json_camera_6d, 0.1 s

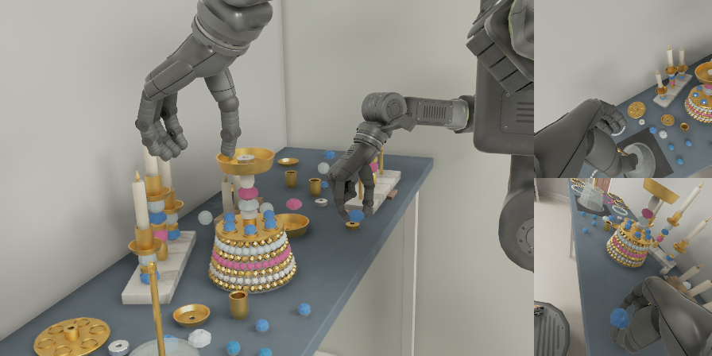R 176 70 1245, 13 98 14, -90 18 -39, 17, tips 15 24 124, 15 67 125, 7 44 63, -10 41 57, -21 41 52. L -73 -39 701, 13 87 48, 91 9 -40, 47, tips 15 -16 124, 21 -78 126, 4 -78 125, -12 -78 122, -27 -80 109. Base. Camera 518, -5 -95 -32
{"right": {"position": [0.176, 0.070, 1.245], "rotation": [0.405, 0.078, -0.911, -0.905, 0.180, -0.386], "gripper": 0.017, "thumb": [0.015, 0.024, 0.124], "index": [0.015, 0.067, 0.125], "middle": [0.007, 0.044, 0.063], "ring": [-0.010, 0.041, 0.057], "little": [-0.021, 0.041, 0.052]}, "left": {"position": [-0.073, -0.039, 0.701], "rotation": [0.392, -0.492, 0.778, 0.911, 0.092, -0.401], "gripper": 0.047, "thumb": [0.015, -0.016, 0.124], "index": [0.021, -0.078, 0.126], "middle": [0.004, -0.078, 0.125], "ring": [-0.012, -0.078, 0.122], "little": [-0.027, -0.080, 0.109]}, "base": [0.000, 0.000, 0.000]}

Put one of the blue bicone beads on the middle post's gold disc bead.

{"right": {"position": [0.185, 0.029, 1.275], "rotation": [0.381, 0.084, -0.921, -0.915, 0.173, -0.363], "gripper": 0.002, "thumb": [0.016, 0.036, 0.121], "index": [0.017, 0.055, 0.121], "middle": [0.007, 0.045, 0.062], "ring": [-0.010, 0.041, 0.057], "little": [-0.021, 0.041, 0.052]}, "left": {"position": [-0.073, -0.039, 0.701], "rotation": [0.392, -0.491, 0.778, 0.911, 0.092, -0.401], "gripper": 0.048, "thumb": [0.015, -0.015, 0.124], "index": [0.021, -0.078, 0.126], "middle": [0.004, -0.078, 0.125], "ring": [-0.012, -0.078, 0.122], "little": [-0.027, -0.080, 0.109]}, "base": [0.000, 0.000, 0.000]}
